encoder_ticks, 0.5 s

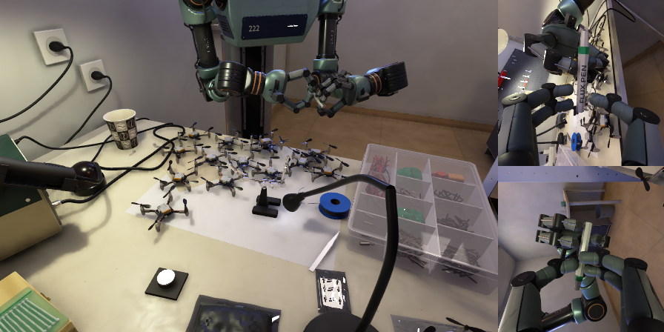R joints -16 -9 132 64 -86 118, 379 1 874, 30 93 -22, -8 -20 -98, 2, tips 0 -12 130, 12 5 128, -12 10 132. L joints 5 -4 108 77 -101 -49, 411 -6 861, -9 -97 -21, -30 23 -93, 20, tips 0 19 129, 12 -18 131, -12 -17 130. Torso joints 578. Camera 1019 -450 1134, -78 31 -55, 37 93 -1
1869,1943,3550,2779,1071,3393,2,0,-12,130,12,5,128,-12,10,132,2108,2006,3282,2926,903,1487,20,0,19,129,12,-18,131,-12,-17,130,578

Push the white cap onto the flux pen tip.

1925,2019,3536,2820,1081,3423,0,0,-5,125,12,5,127,-12,0,126,2115,2061,3285,2981,918,1501,22,0,20,130,12,-19,131,-12,-19,130,578
